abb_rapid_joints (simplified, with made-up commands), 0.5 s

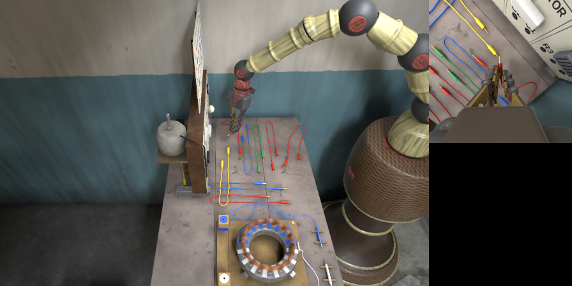R joints 17 33 22 75 14 45 -75, 716 -155 86, 13 14 -98, 75 -67 1, 9. Torso joints 231. Base. Camera 764 782 984, 3 -68 -73, -100 -1 -3
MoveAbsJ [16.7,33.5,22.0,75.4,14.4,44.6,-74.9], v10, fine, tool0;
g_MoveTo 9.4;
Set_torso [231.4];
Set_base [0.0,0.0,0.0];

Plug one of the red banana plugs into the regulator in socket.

MoveAbsJ [21.5,34.9,20.5,73.8,7.9,40.5,-34.5], v200, fine, tool0;
g_MoveTo 0.3;
Set_base [0.1,0.0,0.0];
